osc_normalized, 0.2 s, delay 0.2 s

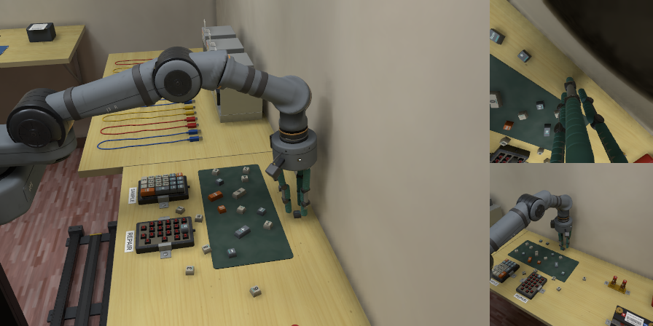R 751 -44 31, 10 -1 -99, 99 -7 10, 30. Base. Camera 486 -831 687, 14 83 -54, 98 -17 -1

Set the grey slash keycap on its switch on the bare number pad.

[0.004, 0.004, -0.038, 0.009, -0.008, -0.011, 0.53, 0.000, 0.000, 0.000]
